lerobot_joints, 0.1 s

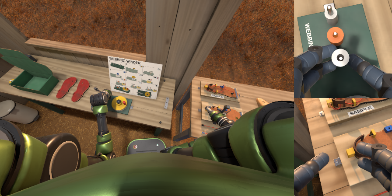R joints 76 -20 135 -117 103 -130, 321 -478 941, 65 -41 -64, -53 -85 0, 37, tips 0 -28 146, 12 26 147, -12 27 146. L joints 7 -11 125 6 -67 127, 492 316 874, 26 45 -85, 83 -56 -4, 13, tips 0 14 145, 12 -17 147, -12 -16 146. Torso joints 597. Base. Head -4 62. Camera 96 -4 1584, 47 -3 -88, -7 -100 0
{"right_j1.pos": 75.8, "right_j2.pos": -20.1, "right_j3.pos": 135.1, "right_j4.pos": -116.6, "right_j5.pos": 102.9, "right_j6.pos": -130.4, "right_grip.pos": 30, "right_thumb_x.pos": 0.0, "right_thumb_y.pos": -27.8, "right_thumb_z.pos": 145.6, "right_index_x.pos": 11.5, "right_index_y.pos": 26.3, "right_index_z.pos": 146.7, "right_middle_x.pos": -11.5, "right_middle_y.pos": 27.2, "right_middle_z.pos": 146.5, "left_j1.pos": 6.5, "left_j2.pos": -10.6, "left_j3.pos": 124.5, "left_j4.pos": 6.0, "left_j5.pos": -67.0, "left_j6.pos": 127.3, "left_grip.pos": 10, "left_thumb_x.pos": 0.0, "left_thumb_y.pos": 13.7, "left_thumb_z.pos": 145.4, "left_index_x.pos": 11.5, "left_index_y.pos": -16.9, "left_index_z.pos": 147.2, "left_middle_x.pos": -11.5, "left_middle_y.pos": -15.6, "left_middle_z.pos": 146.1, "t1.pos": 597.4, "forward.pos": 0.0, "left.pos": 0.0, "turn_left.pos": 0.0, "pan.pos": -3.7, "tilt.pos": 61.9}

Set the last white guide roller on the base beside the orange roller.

{"right_j1.pos": 75.8, "right_j2.pos": -20.1, "right_j3.pos": 135.1, "right_j4.pos": -116.6, "right_j5.pos": 102.9, "right_j6.pos": -130.4, "right_grip.pos": 30, "right_thumb_x.pos": 0.0, "right_thumb_y.pos": -27.8, "right_thumb_z.pos": 145.6, "right_index_x.pos": 11.5, "right_index_y.pos": 26.8, "right_index_z.pos": 146.2, "right_middle_x.pos": -11.5, "right_middle_y.pos": 27.3, "right_middle_z.pos": 146.4, "left_j1.pos": 6.5, "left_j2.pos": -11.6, "left_j3.pos": 121.7, "left_j4.pos": 6.2, "left_j5.pos": -63.2, "left_j6.pos": 126.9, "left_grip.pos": 0, "left_thumb_x.pos": 0.0, "left_thumb_y.pos": 5.7, "left_thumb_z.pos": 141.9, "left_index_x.pos": 11.5, "left_index_y.pos": -7.9, "left_index_z.pos": 144.2, "left_middle_x.pos": -11.5, "left_middle_y.pos": -11.5, "left_middle_z.pos": 145.0, "t1.pos": 597.4, "forward.pos": 0.0, "left.pos": 0.0, "turn_left.pos": 0.0, "pan.pos": -3.7, "tilt.pos": 61.9}
